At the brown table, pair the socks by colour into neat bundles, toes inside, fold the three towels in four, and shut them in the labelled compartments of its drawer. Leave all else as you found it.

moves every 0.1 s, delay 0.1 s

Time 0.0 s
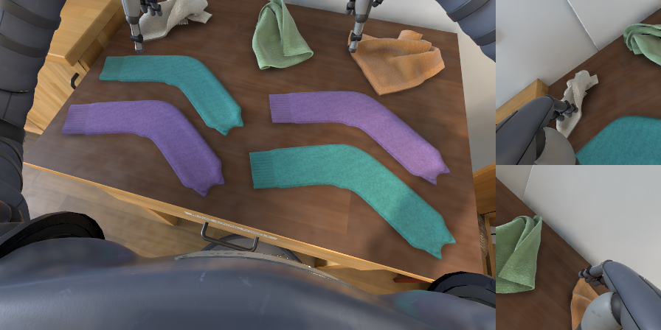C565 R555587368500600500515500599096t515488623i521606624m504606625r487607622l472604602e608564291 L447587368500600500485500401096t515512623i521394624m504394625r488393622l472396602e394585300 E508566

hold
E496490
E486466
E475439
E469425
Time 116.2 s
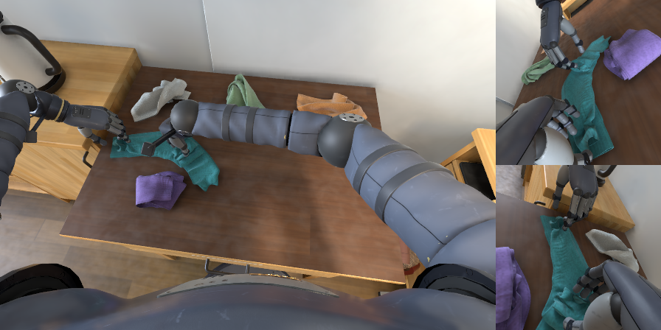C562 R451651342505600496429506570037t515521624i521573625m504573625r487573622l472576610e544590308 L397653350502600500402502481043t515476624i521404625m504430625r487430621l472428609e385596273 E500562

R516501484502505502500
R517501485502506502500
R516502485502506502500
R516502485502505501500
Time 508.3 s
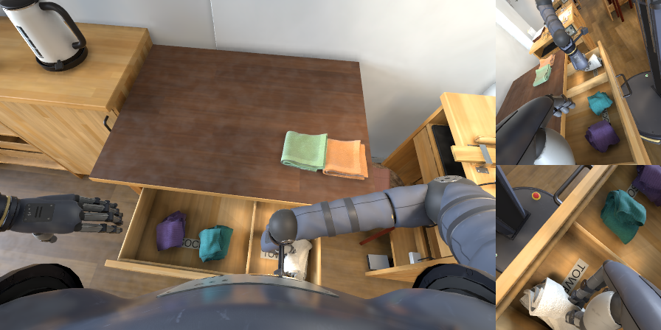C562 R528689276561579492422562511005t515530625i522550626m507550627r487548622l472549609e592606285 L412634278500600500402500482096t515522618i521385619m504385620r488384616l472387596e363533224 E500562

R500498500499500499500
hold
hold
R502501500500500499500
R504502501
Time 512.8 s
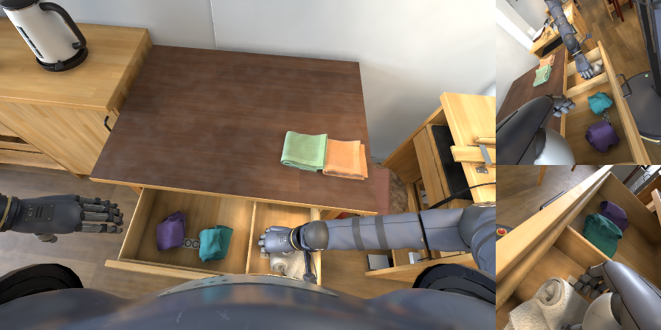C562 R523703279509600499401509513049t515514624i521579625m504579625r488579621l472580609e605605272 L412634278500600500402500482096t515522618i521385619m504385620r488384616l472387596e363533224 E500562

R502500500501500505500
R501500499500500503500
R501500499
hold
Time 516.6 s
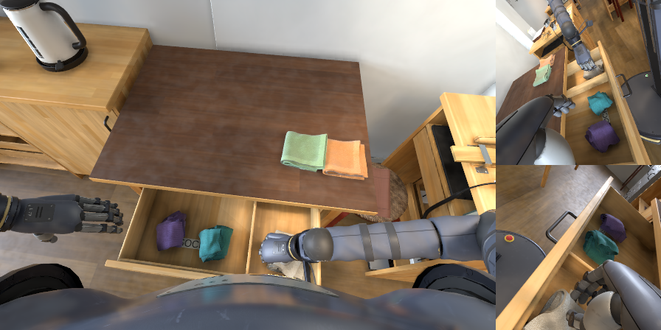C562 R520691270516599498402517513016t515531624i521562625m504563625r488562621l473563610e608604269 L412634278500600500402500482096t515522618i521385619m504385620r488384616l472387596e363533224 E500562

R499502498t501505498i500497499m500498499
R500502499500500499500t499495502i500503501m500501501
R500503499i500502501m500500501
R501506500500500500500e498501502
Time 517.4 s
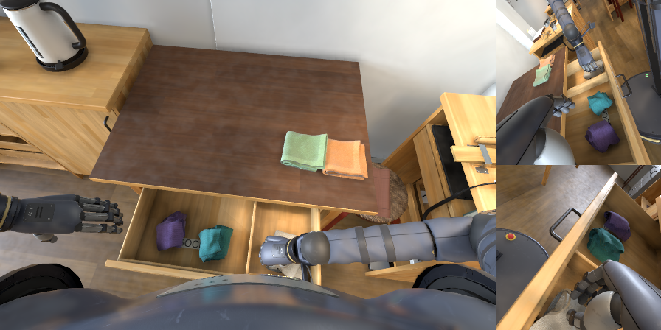C562 R521695269517598497402517513014t515532625i521561626m504561626r488562621l473563610e607606268 L412634278500600500402500482096t515522618i521385619m504385620r488384616l472387596e363533224 E500562

R503507499
R504507499
R505507499
R506506499
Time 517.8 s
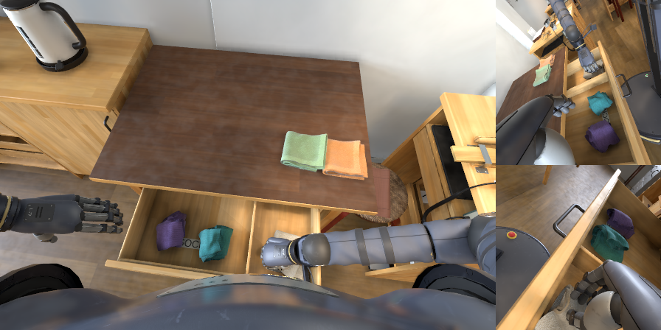C562 R522698269517598497402517513014t515532625i521561626m504561626r488562621l473563610e607606268 L412634278500600500402500482096t515522618i521385619m504385620r488384616l472387596e363533224 E500562

R506506499
R507506499
R508505499
R508504500
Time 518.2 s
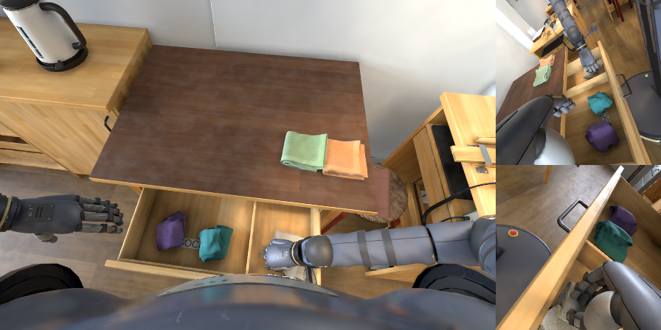C562 R525701268517599497402517513014t515533625i521561626m504561626r488562621l473563610e607606267 L412634278500600500402500482096t515522618i521385619m504385620r488384616l472387596e363533224 E500562

R508504500
R508504499m500501500
R509503499
R508503499t501499500m500501500
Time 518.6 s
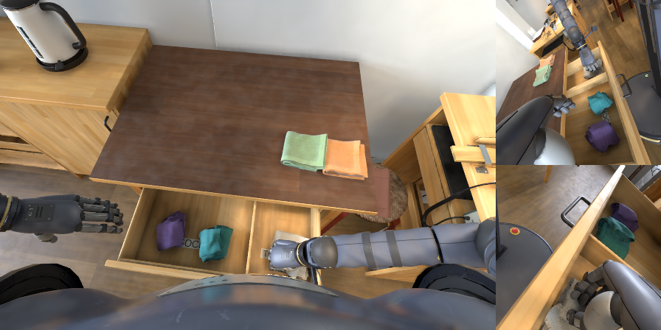C562 R528702268517599497402517513013t515533625i521561626m504561625r488562621l473563610e609605266 L412634278500600500402500482096t515522618i521385619m504385620r488384616l472387596e363533224 E500562

R508503499
R507502499
R505502500
Rt500498500
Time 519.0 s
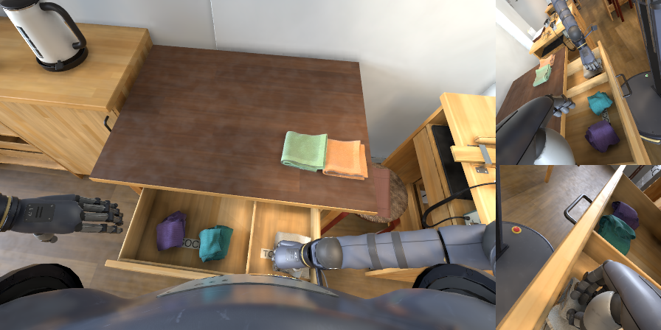C562 R531702268517599498402517513013t515533624i521561626m504561625r488562621l473563610e611604265 L412635278500600500402500482096t515522618i521385619m504385620r488384616l472387596e363533224 E500562

Rm499501500
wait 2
Ri500500499m500501501
R501501500500500498500
R500501501499500493500
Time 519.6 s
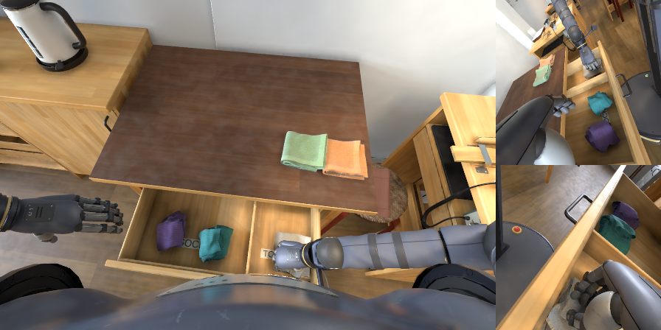C562 R531703268517598497402517513014t515532624i521561625m504561625r488562621l473563610e611604265 L412634278500600500402500482096t515522618i521385619m504385620r488384616l472387596e363533224 E500562

R498500501499500489500t501501500r500496500l500496500
R497500501498500486500t501506499i500498500m501500500
R497500501498500484500t501510497i500496499m500499499
R497500501498500484500r500498500
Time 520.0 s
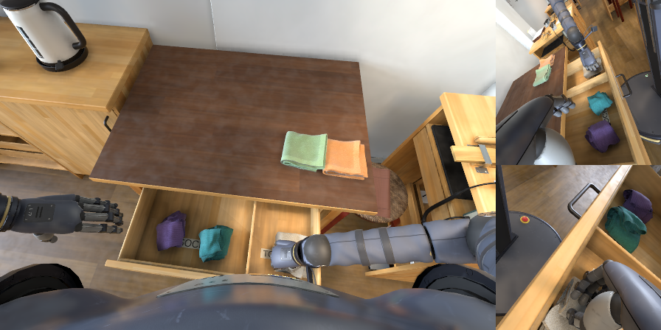C562 R531702268534594495407534512011t515535624i521561625m504560624r488558621l473560610e606606268 L412634278500600500402500482096t515522618i521385619m504385620r488384616l472387596e363533224 E500562

R497500500498500484500t500504499l500499500
R496499500498500484500i500499500m500500501e473510515
R496499500498500485500t500499500
R497500501498500487500t500498501i500500501r500499500l500499500
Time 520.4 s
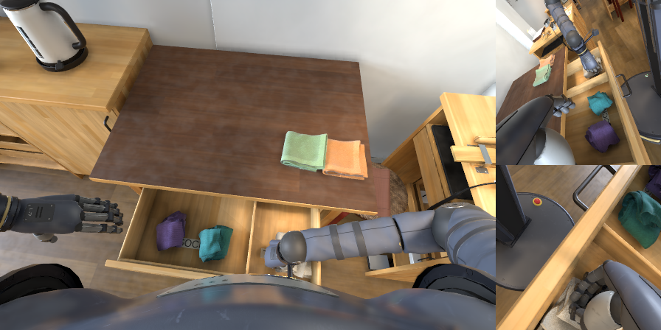C562 R530701268555583493418556511003t516541622i521558624m504559624r488557621l473559610e596611274 L412634278500600500402500482096t515522618i521385619m504385620r488384616l472387596e363533224 E500562

R498500500498500489500t500497501i500501501
R498500500499500492500t500497502r500499500
R499500500500500495500r500499500l500499500
Rt500498501r500499500
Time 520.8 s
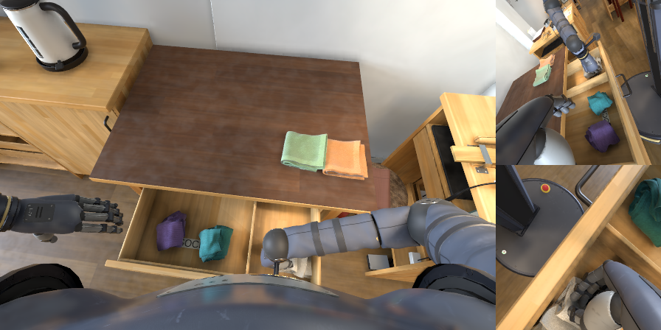C562 R529701268567574491427568510006t516537624i521558625m504559624r488556622l473558610e587614277 L412634278500600500402500482096t515522618i521385619m504385620r488384616l472387596e363533224 E500562

Rm500500501r500498500l500498500
hold
hold
R500498500500500501500
R500494500t500497500i500503500m500503500r500505500l499505500
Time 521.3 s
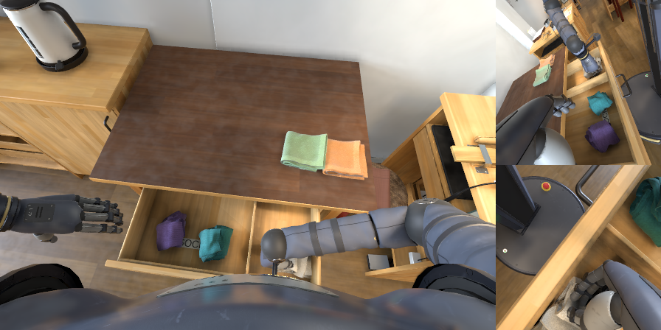C562 R529701268568573491427568510007t515536624i521558625m504559625r488554622l473556610e586614277 L412634278500600500402500482096t515522618i521385619m504385620r488384616l472387596e363533224 E500562

R501490501500500502500t500493500i500506500m500506500r500508500l500506500
R501487501500500503500t500492500i500507500m500507500r500511500l500510500
R500486501501500504500r500508500l500509500
R500486501501500504500r500505500
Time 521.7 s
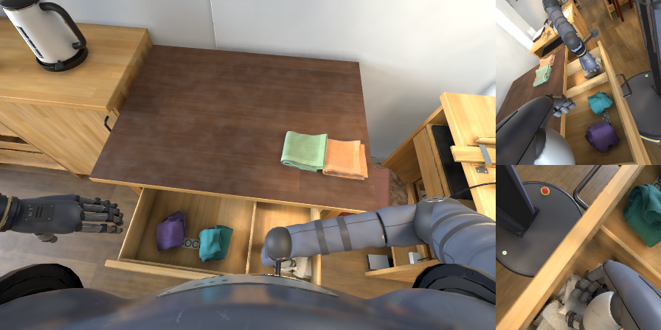C562 R529696268565576491425565510021t515529624i521565625m504565625r488564621l472565610e589613278 L412634278500600500402500482096t515522618i521385619m504385620r488384616l472387596e363533224 E500562

R501487501500500505500
R500487501500500505500
R501487501501500505500
R501489501501500505500
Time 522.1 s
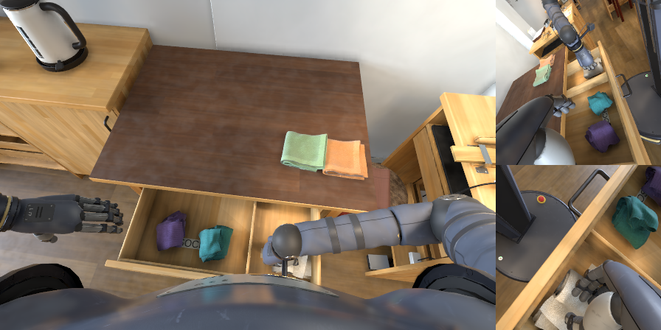C562 R529690269558581492420558511024t515527624i521566625m504566625r488567622l472569610e596609277 L412634278500600500402500482096t515522618i521385619m504385620r488384616l472387596e363533224 E500562

R501492501500500504500
R500495501500500503500
R500497500
R500499500
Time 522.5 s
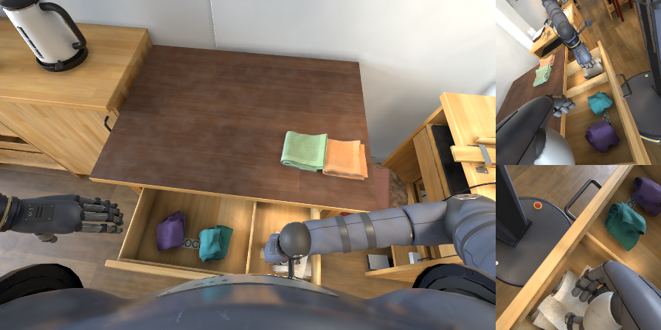C562 R529687269554584493417555511024t515527624i521566625m504566625r488567622l472569610e599607277 L412634278500600500402500482096t515522618i521385619m504385620r488384616l472387596e363533224 E500562

hold
hold
R500492501500500501500t500495500i500505500m500505500r500505500l500505500
R499482504500500502500e506492506
R499472508501500503500e508487509
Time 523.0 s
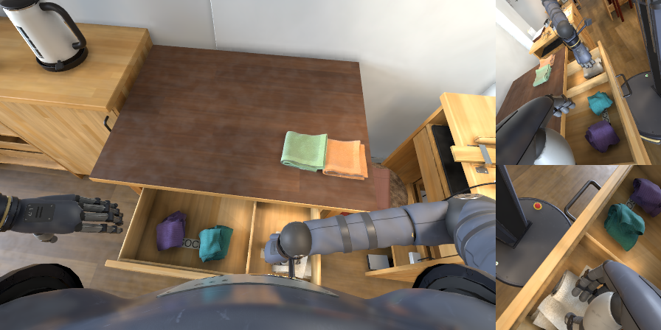C562 R529686269553584493417554511026t515526624i521567625m504568625r488568622l472570610e599607277 L412634278500600500402500482096t515522618i521385619m504385620r488384616l472387596e363533224 E500562

R499466511501500503500
R499466517500500504500
R499469522500500504500
R499473528500501505500
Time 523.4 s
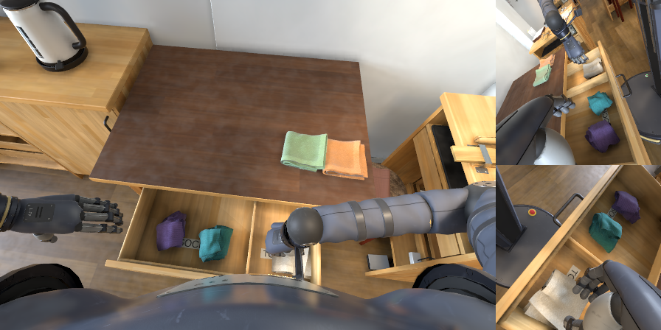C562 R528670276548588494413548511033t515523624i521571625m504571625r488572622l472574610e605598282 L412634278500600500402500482096t515522618i521385619m504385620r488384616l472387596e363533224 E500562

R499477532500501505500
R500482535501502504500
R500485537501502504500
R500488537500501504500
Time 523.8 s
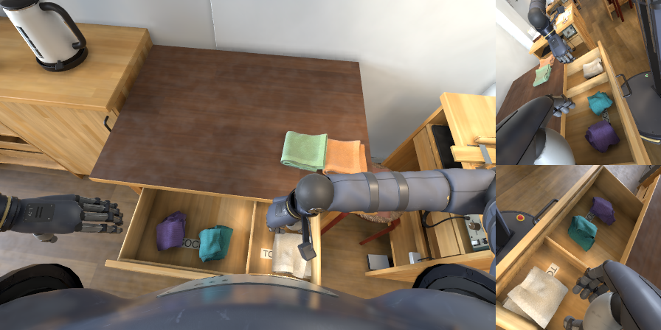C562 R528661290542591493410542514033t515523624i521571625m504571625r488572622l472574610e608591285 L412634278500600500402500482096t515522618i521385619m504385620r488384616l472387596e363533224 E500562

R500491538501501504500
R500494539501502505500
R500496539501502505500e499490509
R500498539501502504500
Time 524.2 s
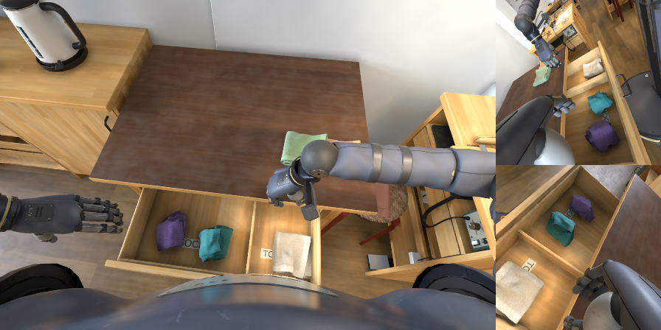C562 R528657305536593493408536516033t515523624i521571625m504571625r488572622l472574610e608588288 L412634278500600500402500482096t515522618i521385619m504385620r488384616l472387596e363533224 E500562

R500499540501501504500
R501499539501501504500
R501500539501501504500
R500500539501502504500
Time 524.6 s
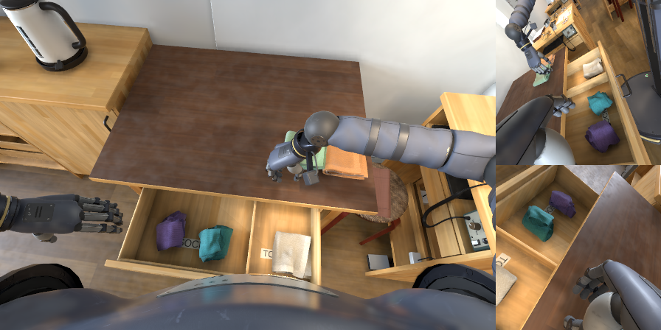C562 R528657323530595494407531518033t515523624i521571625m504571625r488572622l472574610e606585292 L412634278500600500402500482096t515522618i521385619m504385620r488384616l472387596e363533224 E500562

R500500539501502504500
R501501539501501503500
R502503538501501503500
R504507533501502503500
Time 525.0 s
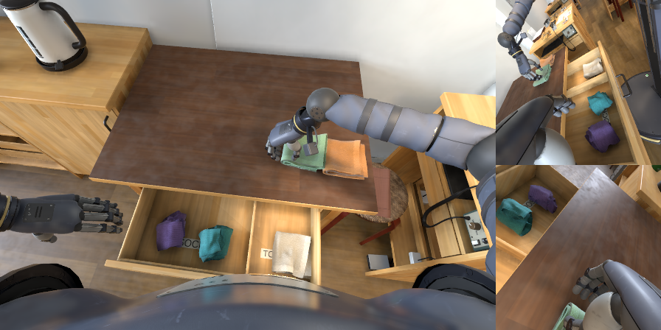C562 R528657341524597494405525520033t515523624i521571625m504571625r488572622l472574610e601585296 L412634278500600500402500482096t515522618i521385619m504385620r488384616l472387596e363533224 E500562

R506512526
R506511518501501501500
R504508511
R502505506
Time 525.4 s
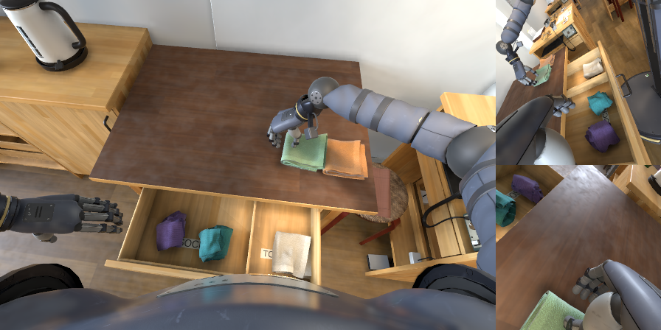C562 R530661353521598494405522523033t515523624i521571625m504571625r488572622l472574610e596587298 L412634278500600500402500482096t515522618i521385619m504385620r488384616l472387596e363533224 E500562

hold
hold
R501499499
hold
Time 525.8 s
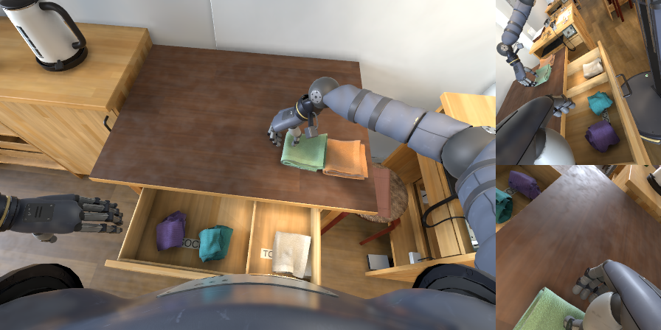C562 R530662354521598494405522523033t515523624i521571625m504571625r488572622l472574610e595587299 L412634278500600500402500482096t515522618i521385619m504385620r488384616l472387596e363533224 E500562

R500500500
R500502500
R500504500
R500507500e498500501
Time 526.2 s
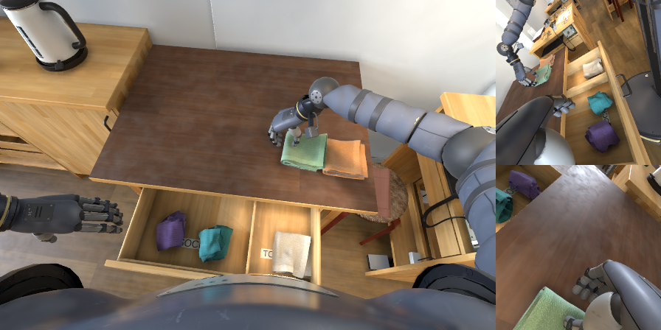C562 R530662354521598495405522523033t515523624i521571625m504571625r488572622l472574610e595588299 L412634278500600500402500482096t515522618i521385619m504385620r488384616l472387596e363533224 E500562

R500509500
R500509500
R500509500
R500508500
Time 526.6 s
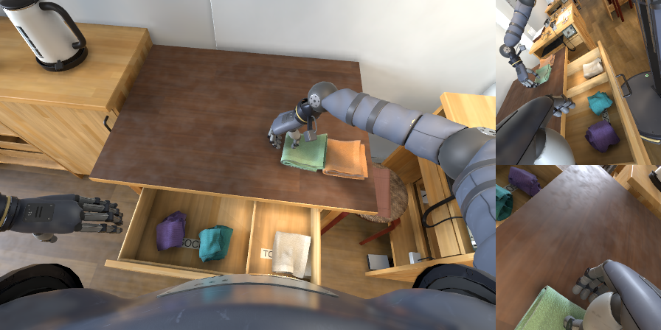C562 R530666354521598494405522523033t515523624i521571625m504571625r488572622l472574610e594589299 L412634278500600500402500482096t515522618i521385619m504385620r488384616l472387596e363533224 E500562

R500507500
R500506500
R500504500
hold
